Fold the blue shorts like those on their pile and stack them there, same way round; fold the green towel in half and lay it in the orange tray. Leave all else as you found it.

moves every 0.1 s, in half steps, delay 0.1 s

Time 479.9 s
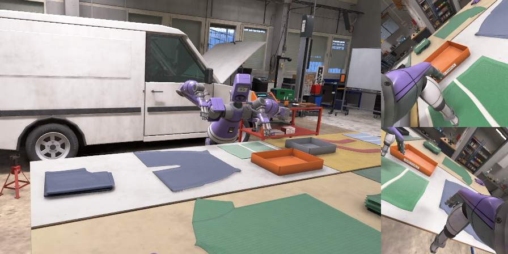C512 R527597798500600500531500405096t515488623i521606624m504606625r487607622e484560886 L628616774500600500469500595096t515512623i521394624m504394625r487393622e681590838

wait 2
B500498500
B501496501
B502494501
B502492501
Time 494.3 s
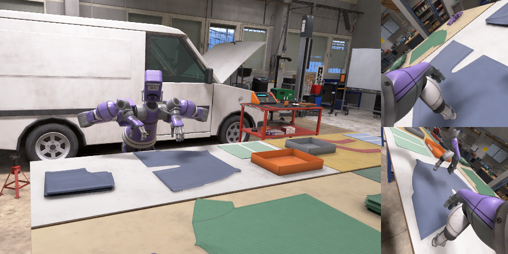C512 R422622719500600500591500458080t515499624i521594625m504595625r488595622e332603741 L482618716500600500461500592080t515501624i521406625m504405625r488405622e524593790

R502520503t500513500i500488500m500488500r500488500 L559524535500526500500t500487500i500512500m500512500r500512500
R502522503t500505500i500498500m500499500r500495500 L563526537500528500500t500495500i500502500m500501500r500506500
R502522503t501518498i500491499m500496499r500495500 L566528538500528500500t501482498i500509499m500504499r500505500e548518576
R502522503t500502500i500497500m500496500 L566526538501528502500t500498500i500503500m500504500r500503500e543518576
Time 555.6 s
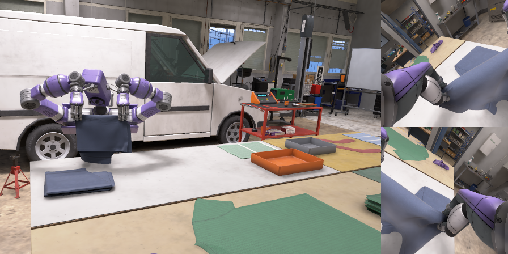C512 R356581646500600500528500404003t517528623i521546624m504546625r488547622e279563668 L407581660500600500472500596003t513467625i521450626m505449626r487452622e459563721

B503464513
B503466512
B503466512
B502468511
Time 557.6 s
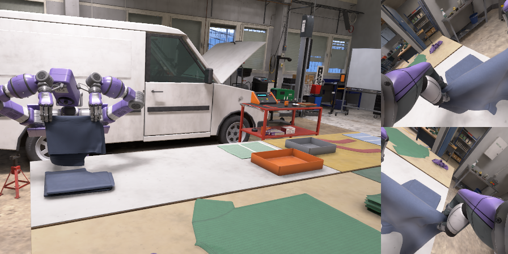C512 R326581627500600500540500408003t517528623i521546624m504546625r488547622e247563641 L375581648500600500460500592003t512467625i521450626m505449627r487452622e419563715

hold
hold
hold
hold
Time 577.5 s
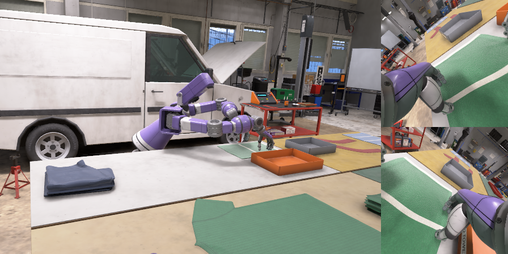C512 R630639754500600500588500548055t515512625i521582626m504582626r487583621e542600715 L602639806500600500412500452055t515488624i521418626m504418625r487418622e564584867

R500526500 L500526500
R500520500e499502498 L500520500
R500514500 L500514500
L500508500
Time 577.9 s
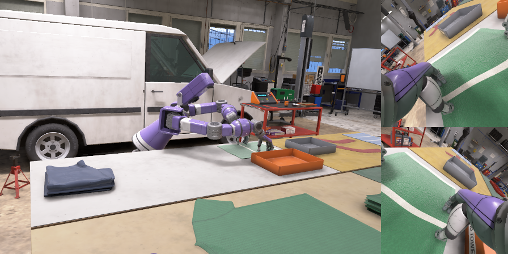C512 R630645754500600500588500548055t515512625i521582626m504582626r487583621e541603714 L602645806500600500412500452055t515488624i521418626m504418625r487418622e565587867

R500506500 L500506500
hold
hold
Rt500503500i500497500m500497500r500497500 Lt500497500i500503500m500503500r500503500
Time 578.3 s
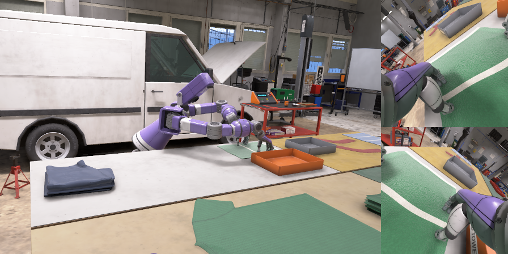C512 R630646754500600500588500548055t515512625i521582626m504582625r487583621e541603714 L602646806500600500412500452055t515488624i521418626m504418625r487418622e565588867

Rt500505500i500495500m500495500r500495500 Lt500495500i500505500m500505500r500505500
Rm500495500r500495500 Lr500505500
Rt500505500i500495500m500495500r500495500 Lt500495500i500505500m500505500r500505500
Rt500504500i500494500m500495500r500495500 Lt500496500i500506500m500505500r500505500
Rt500504500m500495500r500495500 Lt500496500m500505500r500506500
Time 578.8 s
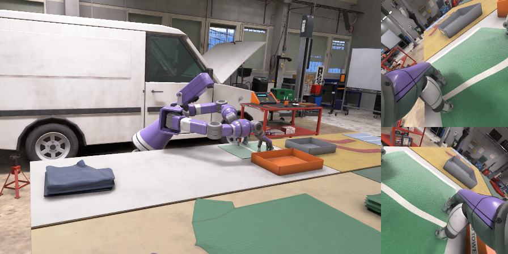C512 R630646754500600500588500548047t515515625i521578626m504577625r487577621e541603714 L602646806500600500412500452047t515484624i521422626m504422625r488423622e565588867

Rt500505500i500494500m500495500r500495500 Lt500496500i500506500m500505500r500506500
Ri500494500m500495500r500495500 Lt500496500i500506500m500505500r500506500
Rt500505500i500494500m500495500r500495500 Lt500496500i500506500m500505500r500506500
Rt500506500i500493500m500495500r500495500 Lt500496500i500507499m500505500r500506500
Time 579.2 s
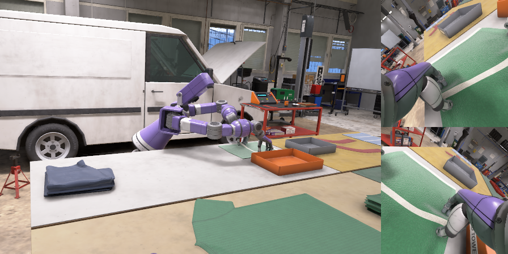C512 R630646754500600500588500548037t515519625i521571626m504571625r487571621e541603714 L602646806500600500412500452038t515481624i521429626m504428625r488430622e565588867

Ri500493500m500495500r500495500 Lt500495500i500507499m500505500r500506500
Rt500506499i500493499m500495500r500495500 Lt500495500i500506500m500505500r500506500
Rt500506499i500493499m500495500r500495500 Lt500495500i500504500m500504500r500506500
Rt500506500i500493500m500495500r500495500 Lt500495500i500505500m500504500r500506500
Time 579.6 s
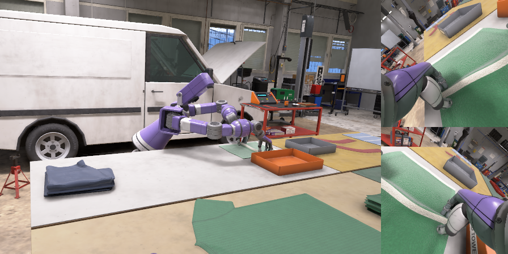C512 R630646754500600500588500548026t515524625i521564626m504565625r487565621e541603714 L602646806500600500412500452027t515477625i521436625m504434625r488438622e565588867

Ri500495500m500495500r500495500 Lt500494500i500506500m500504500r500506499
Rt500504500i500494500m500495500r500495500 Lt500494500m500504500r500506499
Rt500506499i500493499m500495500r500495500 Lt500494500i500506500m500504501r500506500
Rt500506500i500494500m500495500r500495500 Lt500494500i500506500m500504501r500505500
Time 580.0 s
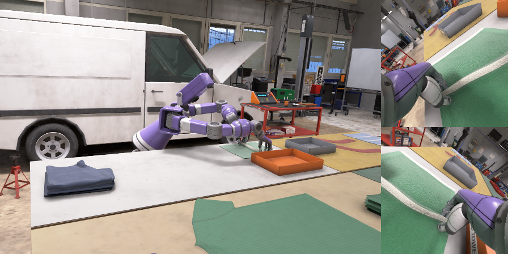C512 R630646754500600500588500548014t515529625i521557626m504559625r487558622e541603714 L602646806500600500412500452016t515471625i521441626m504439625r487445621e565588867

Rt499505500i500494499m500495500r500495500 Lt500494499i500506499m500505500r500505500
Rt499505500i500494499m500495500r500495500 Lt500493499i500507499m500506499r500505500
Rt500507499i500494498m500495500r500495500 Lt499494500i500507499m500506500
Rt500508499m500495500r500495500 Lt499494500m500505500
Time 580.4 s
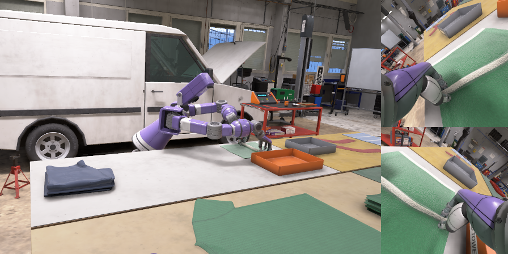C512 R630646754500600500588500548004t515533625i521552626m504553625r487552622e541603714 L602646806500600500412500452005t516466625i521447626m504445625r487451622e565588867

Rt500503499i500498499m500495500r500496500 Lt499499499i500503499m500505500
Rt501519493i498490496m500496497 Lt499496499i500503499
Rt503535484i497480491m501491494 Lt501479493i499512495m501506497
Rt506545475i497473486m501488492 Lt504463484i498520491m501509494
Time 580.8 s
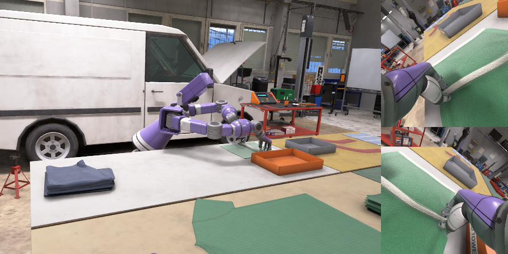C512 R630646754500600500588500548001t515534625i521551626m504550626r487547622e541603714 L602646806500600500412500452004t515467625i521449626m504449626r487453622e565588867

Lt506453474i497527486m501513492
hold
hold
hold
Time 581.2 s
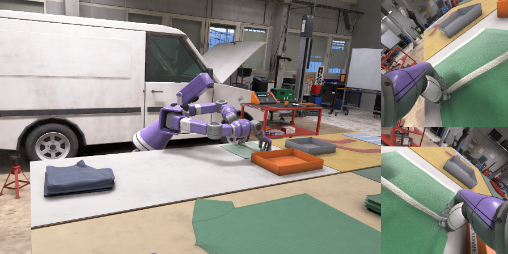C512 R630646754500600500588500548000t516536625i521550626m507551626r487547622e541603714 L602646806500600500412500452000t516464625i521449626m506449625r487453622e565588867

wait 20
R502496499 L501496502
R500486500 L501486502
R500474500 L500474500
R499466498 L500466500
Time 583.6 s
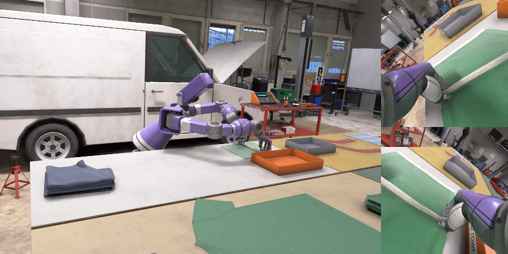C512 R630645754500600500588500548000t516536624i521550626m507551626r487547622e541602714 L602645806500600500412500452000t516463625i521449626m506449626r487453622e565587867

R499460498e498490501 L500460500e496474501
R500456500e502478503 L500456500e494472502
R501452502e502470506 L500452500e493474500
R500448500 L500450500e494478502
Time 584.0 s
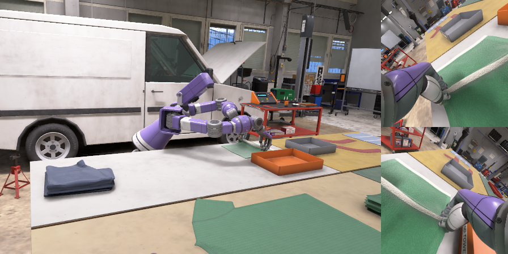C512 R630636754500600500588500548000t516536624i521550626m507551626r487547622e542597715 L602636806500600500412500452000t516463625i521449626m506449626r487453622e563581867

R500452500 L500452500e493474500
R502462499 L500460500
R502474499 L500474500
hold
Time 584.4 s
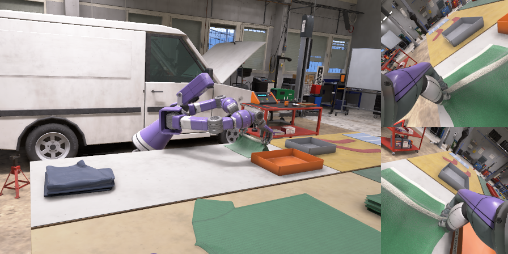C512 R630627754500600500588500548000t516536624i521550626m507551626r487547622e542594716 L602627806500600500412500452000t516463625i521449626m506449626r487453622e562578867

R500500500
hold
hold
R499492498 L500492500
R499482498 L501482502500502500500
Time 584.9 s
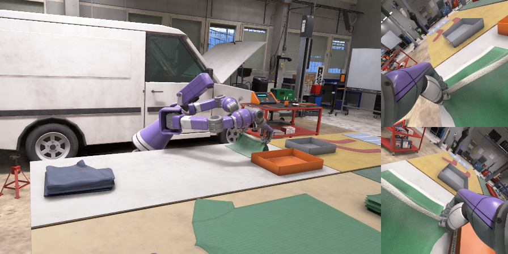C512 R630625754500600500588500548000t516536624i521550626m507551626r487547622e542593716 L602625806500600500412500452000t516463625i521449626m506449626r487453622e562577867

R497474500 L501474502
R496472501500502500500 L500472503500502500500
R493470500500504500500 L500472503500504500500
R492468499500506500500 L501470504500506500500
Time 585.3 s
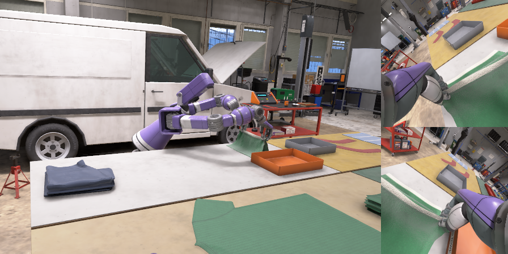C512 R630621754500600500588500547000t516536625i521550626m507551626r487547622e542591716 L602621806500600500412500453000t516463625i521449626m506449626r487453622e562575867

R490468500500506500500 L499468506500506500500
R487470500500506500500 L498468507500506500500
R484468502500506500500 L499468508500506500500
R481468502500508500500e489476488 L500466510500508500500
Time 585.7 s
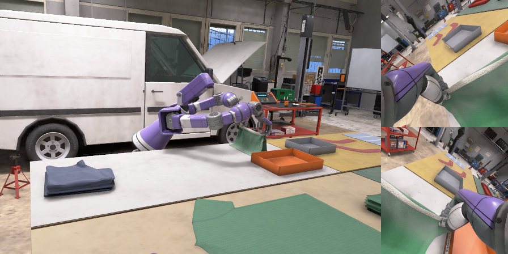C512 R627614754500600500590500543000t516536625i521550626m507551626r487547622e541588715 L602614807500600500410500457000t516463625i521449626m506449626r487453622e560573869

R480470503500510500500 L497468510500510500500
R476470501500510500500 L494470509500512500500
R467470500500512500500 L490472510500514500500
R454470500500516500500 L484470512500514500500e485484524
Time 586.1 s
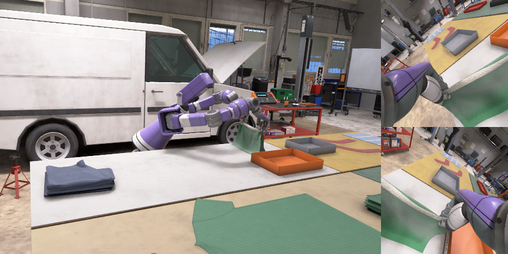C512 R622607754500600500593500536000t516536625i521550626m507551626r487547622e538584713 L601607809500600500407500464000t516463625i521448626m506449626r487453622e558570872

R442472499500518500500 L477472513500518500500
R433472501501520502500 L471472512500520500500
R430476500500520503500 L470476510501520502500
R427478503500522503500 L471478512500522500500
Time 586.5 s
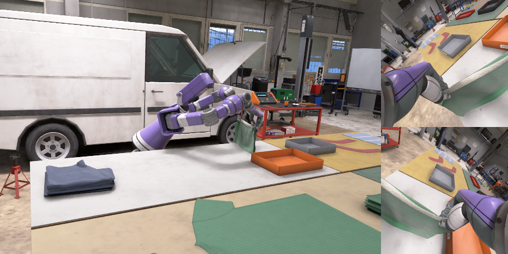C512 R610601754501600500597499523000t516536625i521550626m507551626r487547622e532581706 L596601812500600500403500477000t517463625i521448626m506449626r487453622e555568878

R431480505500520500500e465480474 L471482512498520501500
R435484507500518500500e471478482 L474482512498520501500
R440486508500518503500 L477486513500518500500
R446488508501516502500 L481490512500516500500
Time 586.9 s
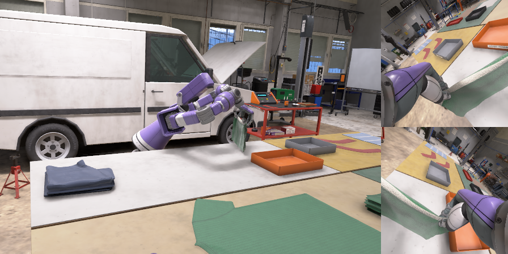C512 R595598755501600500600499509000t516536624i521550626m507551626r487547622e525577700 L590597814500600500400500492000t517463625i521448626m506449625r487453622e553568884

R450490510501516502500 L483492511501516502500
R453492511500516500500 L483490511501516502500
R456494511498514501500 L483492511500514500500
R458494511498512501500 L486494511500512500500
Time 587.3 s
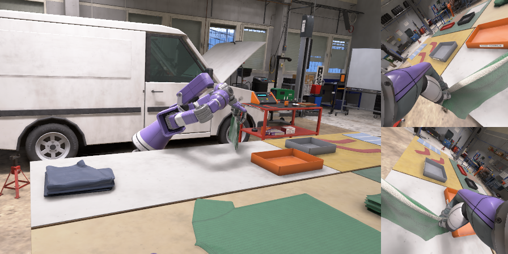C512 R585596757501600500600499497000t516536624i521550626m507552626r487547622e522574698 L587596816500600500400500503000t517463625i521448626m506449625r487453622e550568888

R461494512501512502500 L486496511500512500500
R466496511501510502500 L487498510500510500500
R470498510500508500500e495486504 L489498508500510500500
R476498508498508501500e495484504 L492498506500508500500
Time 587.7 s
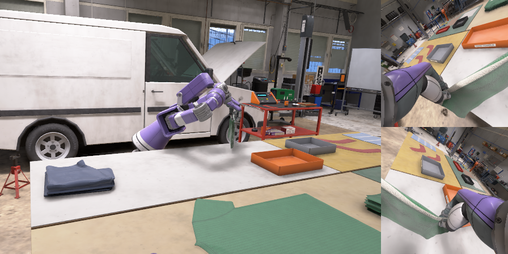C512 R577595760500600500599500489000t516536624i521550626m507552626r487547622e520572698 L584595818500600500401500511000t517463625i521448626m506449625r487453622e548570892

R486500505
R494500502 L498500501
hold
R500500500
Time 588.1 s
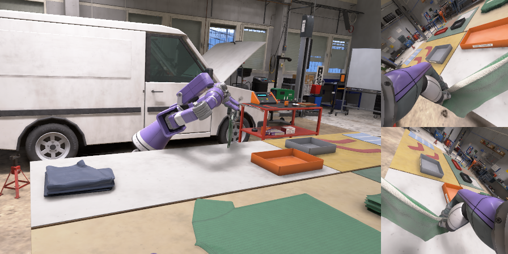C512 R574595761500600500599500486000t516536624i521550626m507552626r487547622e520570699 L583595819500600500401500514000t517463625i521448626m506449625r487453622e548570894

hold
B500501499
B502503496
B505506492
